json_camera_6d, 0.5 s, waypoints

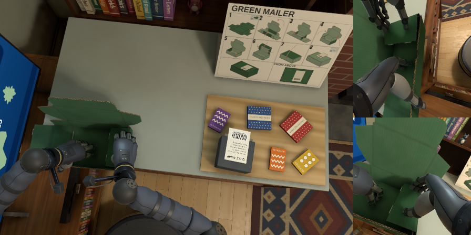R -208 102 967, -31 0 95, 10 -99 3, 58, tips 16 7 124, 21 80 126, 4 80 125, -12 81 121, -27 83 109. L -362 160 1012, -25 36 90, -80 44 -40, 96, tips 16 18 121, 21 -104 125, 1 -119 122, -12 -107 122, -28 -103 103. Base. Camera 1214, 0 -24 -97
{"right": {"position": [-0.208, 0.102, 0.967], "rotation": [-0.945, -0.105, -0.310, 0.100, -0.994, 0.032], "gripper": 0.058, "thumb": [0.016, 0.007, 0.124], "index": [0.021, 0.080, 0.126], "middle": [0.004, 0.080, 0.125], "ring": [-0.012, 0.081, 0.121], "little": [-0.027, 0.083, 0.109]}, "left": {"position": [-0.362, 0.160, 1.012], "rotation": [0.540, 0.822, -0.180, -0.804, 0.440, -0.400], "gripper": 0.096, "thumb": [0.016, 0.018, 0.121], "index": [0.021, -0.104, 0.125], "middle": [0.001, -0.119, 0.122], "ring": [-0.012, -0.107, 0.122], "little": [-0.028, -0.103, 0.103]}, "base": [0.000, 0.000, 0.000]}

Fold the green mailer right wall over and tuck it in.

{"right": {"position": [-0.210, 0.099, 0.977], "rotation": [-0.979, 0.066, -0.191, -0.104, -0.975, 0.197], "gripper": 0.052, "thumb": [0.009, 0.014, 0.124], "index": [0.021, 0.080, 0.126], "middle": [0.004, 0.081, 0.126], "ring": [-0.012, 0.081, 0.121], "little": [-0.027, 0.083, 0.109]}, "left": {"position": [-0.362, 0.164, 1.023], "rotation": [0.534, 0.821, -0.201, -0.797, 0.409, -0.445], "gripper": 0.096, "thumb": [0.016, 0.018, 0.121], "index": [0.021, -0.104, 0.125], "middle": [0.002, -0.128, 0.119], "ring": [-0.012, -0.107, 0.122], "little": [-0.028, -0.104, 0.102]}, "base": [0.000, 0.000, 0.000]}
